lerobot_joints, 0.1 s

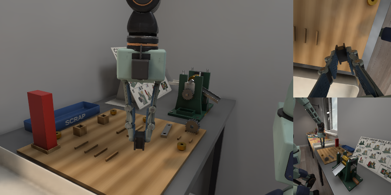R joints -29 16 -1 124 1 39 90, 369 178 108, 0 1 -100, -90 -44 0, 22. Torso joints 326. Base. Camera 150 548 312, 47 -84 -28, -87 -49 3
{"j1.pos": -28.6, "j2.pos": 16.2, "j3.pos": -1.4, "j4.pos": 124.4, "j5.pos": 1.5, "j6.pos": 39.2, "j7.pos": 89.8, "grip.pos": 16, "t1.pos": 325.6, "forward.pos": 0.0, "left.pos": 0.0, "turn_left.pos": 0.0}

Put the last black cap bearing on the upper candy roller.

{"j1.pos": -22.3, "j2.pos": 12.3, "j3.pos": -2.0, "j4.pos": 126.7, "j5.pos": 0.8, "j6.pos": 41.0, "j7.pos": 76.5, "grip.pos": 9, "t1.pos": 325.6, "forward.pos": -0.2, "left.pos": -0.1, "turn_left.pos": 0.0}
